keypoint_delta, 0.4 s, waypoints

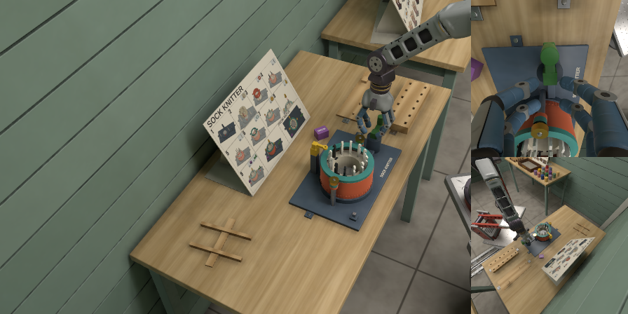R 323 1218 1241, -6 99 -12, 85 -1 -53, 28, tips 19 -22 147, 18 22 146, -18 22 147, -18 -21 147. Camera 1335, -7 72 69, 99 10 0

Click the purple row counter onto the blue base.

R500496500505501498497501503t500500500i500500500m500499500r500500500
